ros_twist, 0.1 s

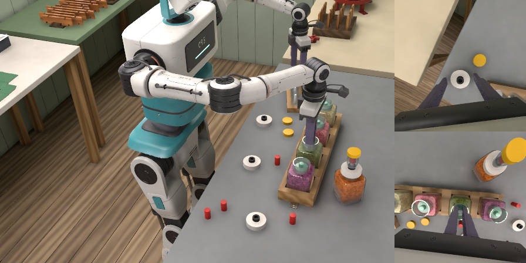R 531 -27 120, 0 0 -100, 0 -100 0, 13. L 308 553 25, -1 0 -100, 64 -76 -1, 82. Base. Camera 825 -1224 1096, -41 68 -61, 89 46 -8

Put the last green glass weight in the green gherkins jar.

right_twist: {linear: {x: 0.000, y: 0.000, z: 0.000}, angular: {x: 0.00, y: 0.00, z: 0.00}}
right_gripper: {position: 0.000}
left_twist: {linear: {x: 0.005, y: -0.003, z: -0.016}, angular: {x: -0.04, y: -0.05, z: -0.01}}
left_gripper: {position: 0.082}
cmd_vel: {linear: {x: 0.000, y: 0.000}, angular: {z: 0.00}}
